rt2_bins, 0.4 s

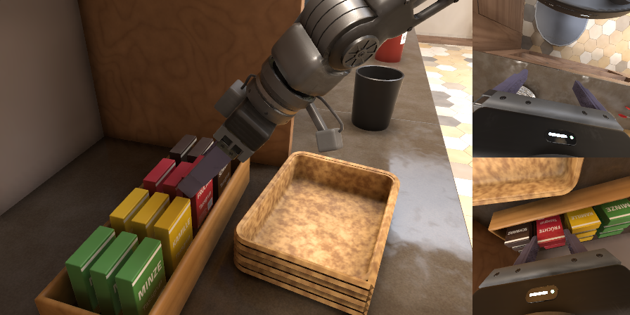R 153 -816 102, 0 -62 -79, 100 0 1, 61. L 390 -30 228, 0 0 -100, 0 100 0, 110. Camera 563 -631 398, -81 -27 -52, -31 95 0

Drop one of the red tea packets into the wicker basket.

0 128 147 187 129 129 141 120 128 128 128 128 128 128 0
